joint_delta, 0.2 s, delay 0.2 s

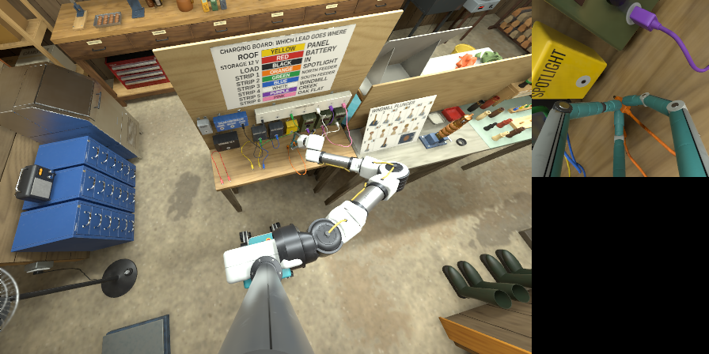R joints 82 71 -112 112 41 -38 -123, 641 -358 36, 59 10 -80, -79 -14 -60, 4, tips 0 -4 196, 11 4 198, -10 3 198. Torso joints 428. Base. Camera 38 -24 1048, 36 -8 -93, -24 -97 0

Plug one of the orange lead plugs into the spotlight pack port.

R444528540547309468683497t500507498i482492493m518492493 B500500500
